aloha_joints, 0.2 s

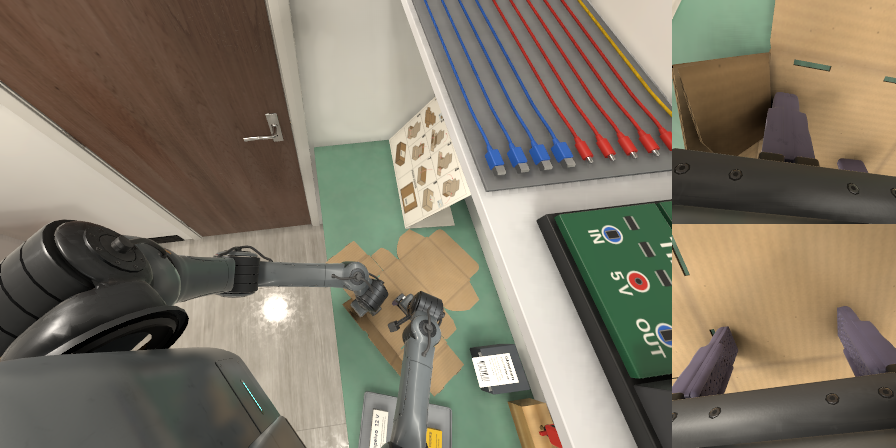R joints 11 -6 -25 57 2 -69 25, 429 -58 15, 1 0 -100, 2 100 0, 94. L joints 11 11 -45 71 -39 -66 -12, 344 60 18, 0 0 -100, 100 -5 0, 0. Torso joints 741. Base. Camera 199 43 970, 26 29 -92, 75 -67 0
[0.186, 0.189, -0.792, 1.239, -0.685, -1.147, -0.205, 0.00, 0.190, -0.101, -0.438, 0.997, 0.030, -1.207, 0.437, 1.00, 0.741, 0.000, 0.000, 0.000]

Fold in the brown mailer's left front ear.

[0.184, 0.160, -0.719, 1.221, -0.677, -1.183, -0.151, 0.00, 0.186, -0.100, -0.436, 0.976, 0.027, -1.191, 0.435, 1.00, 0.741, 0.000, 0.000, 0.000]
